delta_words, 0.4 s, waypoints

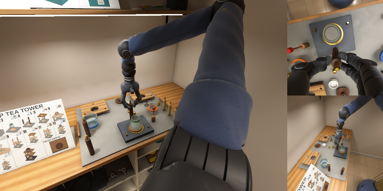R -82 503 682, 0 100 0, -98 0 -21, 14, tips 0 -19 176, 15 17 177, -15 19 178. Base. Head -62 32. Camera 1483, 0 53 85, 100 0 0

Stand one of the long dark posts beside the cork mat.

R right 1 down 3 away 1 close 14t500510496i500494498m500491497 B500500500 E501500
